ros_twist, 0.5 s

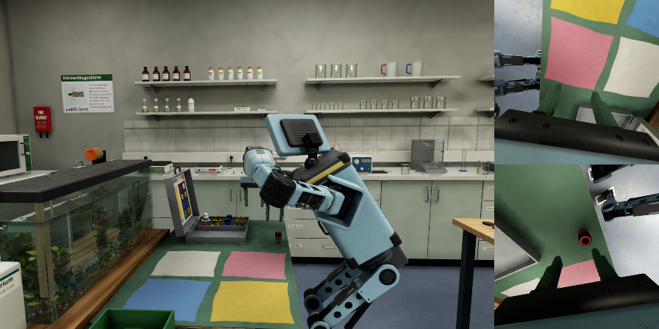R 316 -30 121, 6 26 -96, -98 21 -1, 56. L 400 200 254, 1 0 -100, 100 -1 1, 55. Base. Camera 313 1511 579, 9 -99 -12, -100 -9 -1

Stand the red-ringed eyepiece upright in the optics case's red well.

right_twist: {linear: {x: -0.032, y: 0.021, z: -0.063}, angular: {x: -0.01, y: 0.01, z: 0.09}}
right_gripper: {position: 0.056}
left_twist: {linear: {x: 0.000, y: 0.000, z: 0.000}, angular: {x: 0.00, y: 0.00, z: 0.00}}
left_gripper: {position: 0.055}
cmd_vel: {linear: {x: 0.000, y: 0.000}, angular: {z: 0.000}}
